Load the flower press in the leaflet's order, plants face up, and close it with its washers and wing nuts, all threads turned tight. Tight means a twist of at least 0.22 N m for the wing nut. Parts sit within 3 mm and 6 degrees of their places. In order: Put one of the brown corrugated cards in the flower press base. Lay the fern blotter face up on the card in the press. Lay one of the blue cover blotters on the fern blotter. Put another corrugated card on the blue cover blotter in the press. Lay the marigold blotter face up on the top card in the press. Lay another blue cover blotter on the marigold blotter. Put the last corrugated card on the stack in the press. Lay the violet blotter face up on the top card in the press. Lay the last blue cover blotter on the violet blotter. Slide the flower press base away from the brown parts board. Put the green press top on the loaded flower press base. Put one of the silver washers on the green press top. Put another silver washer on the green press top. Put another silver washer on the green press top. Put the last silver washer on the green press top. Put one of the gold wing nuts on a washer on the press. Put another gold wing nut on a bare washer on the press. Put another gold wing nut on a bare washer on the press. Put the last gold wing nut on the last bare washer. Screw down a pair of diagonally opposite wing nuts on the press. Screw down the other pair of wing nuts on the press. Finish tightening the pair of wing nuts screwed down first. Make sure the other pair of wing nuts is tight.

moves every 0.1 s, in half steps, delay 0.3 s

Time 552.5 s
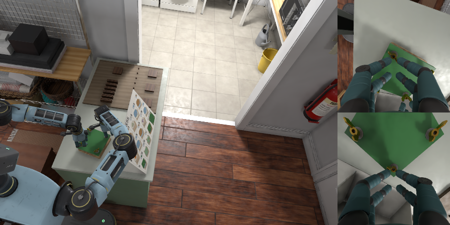C555 R434809418500600500454500589010t519485630i519511629m481514630r481487630e472727357 L400810400500600500485500599012t518515631i519487630m481487630r481513630e331724389

R499524471498650499500i500509505 L494504479500648500500e501488502
R495524470496658499500t500502499i500504503m500495498r500505498 L488502481500654500500
R489524472496660499500t500506498i500497501m500489496r500511496 L483500484500656500500t500499500
R484524474496660499500t500511496i500490498m500483493r500517493 L479500488500658500500
R478522477496660499500t500513495i500487496m500483492r500517492 L477500493500658500500
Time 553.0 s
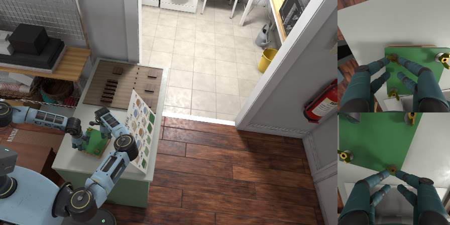C555 R434810416499600501512499599010t519484631i519510627m481515631r481485631e474727356 L400813397500600500543500590016t519516631i519484631m481485631r481515631e331725388

R471522482496660499500t500510497i500490498m500489495r500512495 L474500498500658500500
R466518485494660502500t500492503i500510507m500510503r500490503 L473500502498658501500
R464518490496660501500t500491504i500513509 L473500506498658501500i500503499
R469518495496636501500i500515510 L478500511500636500500
R478520496496590501500t500492503i500516510 L486500510499590498500i500503499
